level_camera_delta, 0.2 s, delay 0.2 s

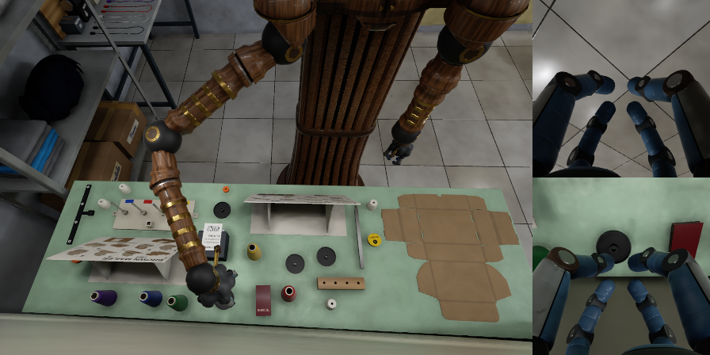R -211 1064 112, 0 100 0, 67 0 -74, 32, tips 0 -26 179, 25 0 178, 0 26 179, -26 0 179. L 722 1549 926, 0 100 0, -100 0 6, 30, tips 0 24 178, 25 0 179, 0 -25 179, -25 0 179. Base. Camera 1975, -4 89 46, 100 5 0

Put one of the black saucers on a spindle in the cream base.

R496524497500500500501t500500500i501500500m500500500r500500499 L500500500500500500501t500501500i500500500r500500500 B500500500
